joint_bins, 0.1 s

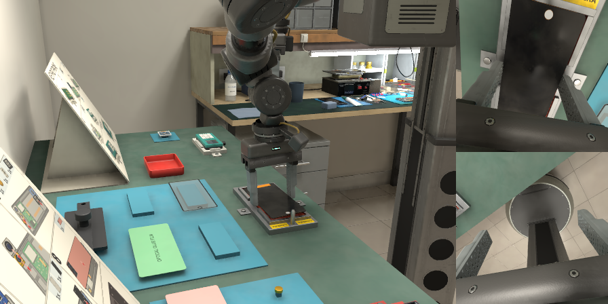R joints 104 -6 -105 128 -69 1 -137, 313 -10 209, 0 0 -100, 0 -100 0, 110. L joints 79 40 -123 126 -61 -26 -78, 318 279 27, -7 0 -100, 93 37 -6, 71. Torso joints 815. Camera 363 1089 390, 5 -95 -32, -100 -6 0

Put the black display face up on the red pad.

128 128 128 128 128 128 128 255 127 128 128 129 128 124 129 142 128
